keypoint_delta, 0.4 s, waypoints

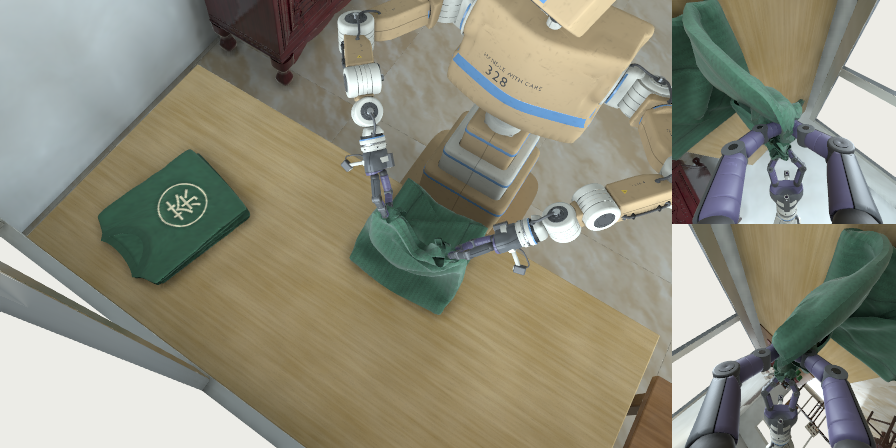R 127 1099 503, 21 54 -81, 41 71 58, 1, tips 0 -11 144, 0 7 144. L 280 1098 398, -84 54 -9, -39 -71 -59, 1, tips 0 11 145, 0 -7 144. Base. Camera 2117, 1 92 39, 100 -1 0

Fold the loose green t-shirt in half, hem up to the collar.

R528538544506486495502482489t500520489i500473484 L535538539492486505488482499t500480489i500528483 B499500500
